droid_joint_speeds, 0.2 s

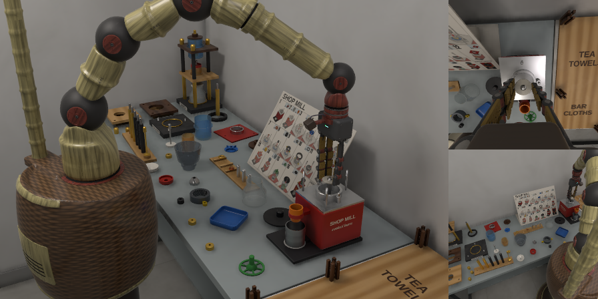R joints 52 31 22 72 0 56 -32, 454 -538 206, -1 0 -100, -35 -94 0, 40. Torso joints 260. Camera -686 -1222 907, 65 62 -43, 69 -73 -2

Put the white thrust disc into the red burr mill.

[0.00, 0.02, 0.02, 0.01, 0.00, -0.05, 0.00, 0.77, 0.000]
